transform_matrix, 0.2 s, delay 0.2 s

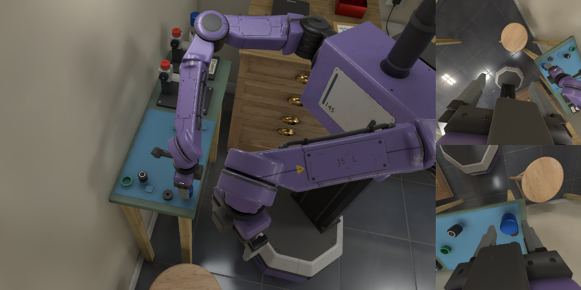R 536 -150 97, 0 0 -100, 68 73 0, 56. L 576 113 405, 0 0 -100, 0 -100 0, 94. Camera 749 259 1012, -34 -44 -83, -85 53 6
right matrix: -0.730 0.684 -0.002 0.536 0.684 0.730 0.000 -0.150 0.001 -0.002 -1.000 0.097; gripper: 0.056
left matrix: 1.000 0.000 0.000 0.576 0.000 -1.000 0.000 0.113 0.000 0.000 -1.000 0.405; gripper: 0.094

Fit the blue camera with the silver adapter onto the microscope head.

right matrix: -0.734 0.679 0.000 0.538 0.679 0.734 0.001 -0.151 0.001 0.001 -1.000 0.068
left matrix: 1.000 0.001 0.000 0.576 0.001 -1.000 0.000 0.113 0.000 0.000 -1.000 0.405
